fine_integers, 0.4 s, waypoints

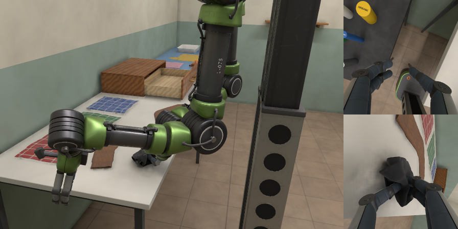R 336 -60 46, 60 -52 -61, 46 -40 80, 2, tips 0 -7 141, 12 13 146, -12 13 146. L 433 373 150, 20 6 -98, 26 -97 0, 34, tips 0 26 145, 12 -25 147, -12 -25 147. Base. Camera 21 938 642, 20 -91 -37, -97 -23 3
33623,-5986,4604,20593,9359,4670,244,0,-660,14079,1152,1297,14616,-1151,1291,14577,43343,37334,14995,-30693,-4045,-3264,3380,0,2602,14542,1152,-2511,14673,-1151,-2465,14664,0,0,0

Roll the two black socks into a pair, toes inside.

32840,-5249,4174,22395,10200,3846,2280,0,-2219,14678,1152,1922,14698,-1151,1926,14698,43334,37342,14997,-30694,-4046,-3265,3404,0,2594,14546,1152,-2495,14679,-1152,-2493,14668,-5,-6,0
